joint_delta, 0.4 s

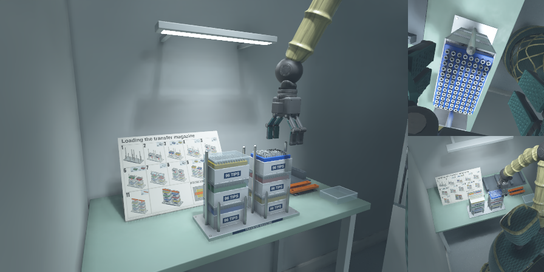R joints 160 17 -12 133 -27 -26 -58, 512 -364 267, 1 0 -100, -91 41 -1, 98. Torso joints 767. Base. Camera 216 389 423, 65 -74 -18, -75 -66 0

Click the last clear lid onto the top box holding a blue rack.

R509553384510436536441500 B500500500
